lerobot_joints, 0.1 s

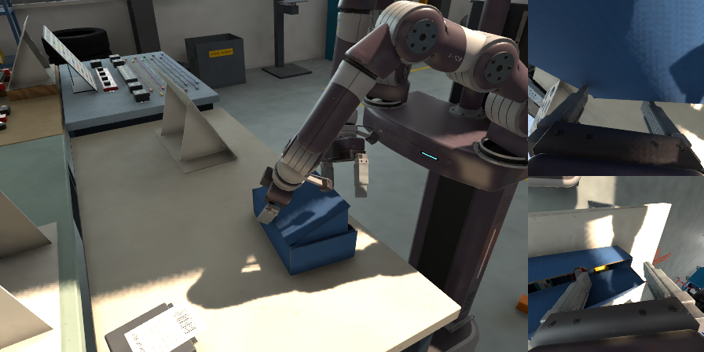R joints -24 19 22 128 -49 -26 68, 362 28 928, 26 49 -83, -18 87 45, 93. L joints -16 53 3 91 -118 -38 103, 504 -69 897, 3 -58 -82, 66 62 -42, 94. Torso joints 707. Base. Camera 834 581 1404, -37 -77 -52, -89 45 -3
{"right_j1.pos": -24.1, "right_j2.pos": 19.5, "right_j3.pos": 22.4, "right_j4.pos": 128.3, "right_j5.pos": -48.8, "right_j6.pos": -26.4, "right_j7.pos": 68.2, "right_grip.pos": 99, "left_j1.pos": -16.4, "left_j2.pos": 52.7, "left_j3.pos": 3.4, "left_j4.pos": 90.6, "left_j5.pos": -117.8, "left_j6.pos": -38.1, "left_j7.pos": 103.2, "left_grip.pos": 100, "t1.pos": 707.4, "forward.pos": 0.0, "left.pos": 0.0, "turn_left.pos": 0.0}

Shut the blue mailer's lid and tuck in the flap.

{"right_j1.pos": -24.1, "right_j2.pos": 19.6, "right_j3.pos": 23.1, "right_j4.pos": 128.0, "right_j5.pos": -47.9, "right_j6.pos": -26.8, "right_j7.pos": 66.8, "right_grip.pos": 100, "left_j1.pos": -17.1, "left_j2.pos": 52.4, "left_j3.pos": 3.6, "left_j4.pos": 91.2, "left_j5.pos": -118.4, "left_j6.pos": -36.6, "left_j7.pos": 103.5, "left_grip.pos": 100, "t1.pos": 707.2, "forward.pos": 0.0, "left.pos": 0.0, "turn_left.pos": 0.0}
